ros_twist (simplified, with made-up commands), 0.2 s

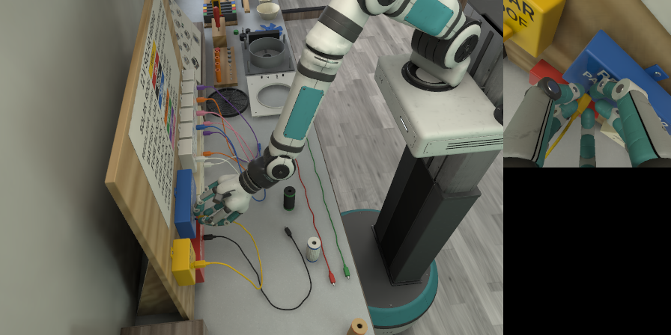R 681 231 262, 78 8 -62, -9 -97 -24, 22, tips 0 -19 147, 18 -6 146, 11 15 146, -11 17 147, -19 -7 147. Base. Camera 562 767 1059, -1 -65 -76, -100 8 -5

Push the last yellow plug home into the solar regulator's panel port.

twist: {linear: {x: 0.013, y: -0.005, z: 0.003}, angular: {x: 0.04, y: -0.08, z: 0.00}}
gripper: {position: 0.020}
thumb: {thumb_x: 0.000, thumb_y: 0.000, thumb_z: 0.000}
index: {index_x: 0.000, index_y: 0.000, index_z: 0.000}
middle: {middle_x: 0.000, middle_y: 0.000, middle_z: 0.000}
ring: {ring_x: 0.000, ring_y: -0.005, ring_z: -0.005}
little: {little_x: 0.000, little_y: 0.000, little_z: 0.000}
cmd_vel: {linear: {x: 0.000, y: 0.000}, angular: {z: 0.00}}
